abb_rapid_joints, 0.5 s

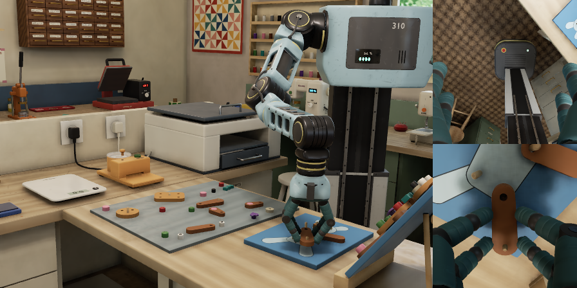R joints 42 22 -37 61 -141 89 114, 558 -250 49, -1 0 -100, 11 99 0, 20, tips 19 -19 130, 19 18 130, -19 21 131, -19 -21 131. L joints 110 39 -83 110 -68 103 -16, 396 113 414, 0 0 -100, 0 -100 0, 112, tips 19 66 131, 19 -66 131, -19 -66 131, -19 66 131. Torso joints 867. Base. Camera 1587 -415 455, -98 -3 -21, -3 100 2
T_ROB_R: MoveAbsJ [42.3,22.3,-37.4,60.5,-140.8,89.0,114.1], vmax, fine, tool0;
T_ROB_R: g_MoveTo 20.3;
T_ROB_R: Set_thumb [18.6,-18.9,130.0];
T_ROB_R: Set_index [18.6,17.6,129.8];
T_ROB_R: Set_middle [-18.6,20.6,130.7];
T_ROB_R: Set_ring [-18.6,-20.5,130.7];
T_ROB_L: MoveAbsJ [110.0,39.3,-82.9,109.7,-68.4,102.8,-16.1], vmax, fine, tool0;
T_ROB_L: g_MoveTo 111.7;
T_ROB_L: Set_thumb [18.6,66.1,131.0];
T_ROB_L: Set_index [18.6,-66.1,131.0];
T_ROB_L: Set_middle [-18.6,-66.1,131.0];
T_ROB_L: Set_ring [-18.6,66.2,131.0];
Set_torso [867.4];
Set_base [0.0,0.0,0.0];

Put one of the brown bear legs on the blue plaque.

T_ROB_R: MoveAbsJ [42.2,21.4,-37.9,57.9,-141.1,86.7,113.4], vmax, fine, tool0;
T_ROB_R: g_MoveTo 5.4;
T_ROB_R: Set_thumb [18.6,-14.3,128.8];
T_ROB_R: Set_index [18.6,9.5,126.8];
T_ROB_R: Set_middle [-18.6,10.0,127.3];
T_ROB_R: Set_ring [-18.6,-8.8,127.4];
